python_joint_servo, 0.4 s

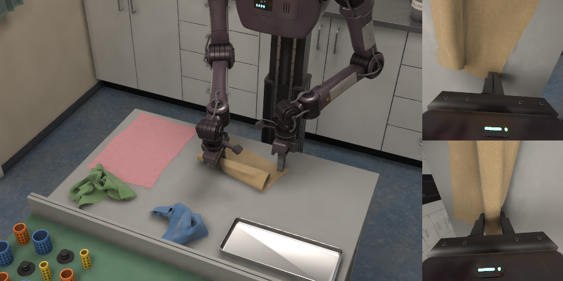R joints 13 -8 -20 70 18 -105 -85, 413 -63 865, -37 0 -93, 93 -1 -37, 32. L joints -16 17 -23 107 -18 -77 -44, 345 128 855, 14 0 -99, -99 0 -14, 1. Torso joints 900. Base. Camera 1699 501 2069, -71 -33 -62, -41 91 -1
right.servo_j([0.219, -0.147, -0.349, 1.217, 0.309, -1.840, -1.492])
right.gripper.move(0.032)
left.servo_j([-0.286, 0.289, -0.408, 1.861, -0.312, -1.341, -0.776])
left.gripper.move(0.001)
torso.move(0.900)
base.move(0.000, 0.000, 0.000)

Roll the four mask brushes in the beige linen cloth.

right.servo_j([0.220, -0.148, -0.349, 1.216, 0.309, -1.840, -1.492])
right.gripper.move(0.028)
left.servo_j([-0.288, 0.299, -0.422, 1.861, -0.304, -1.335, -0.768])
left.gripper.move(0.005)
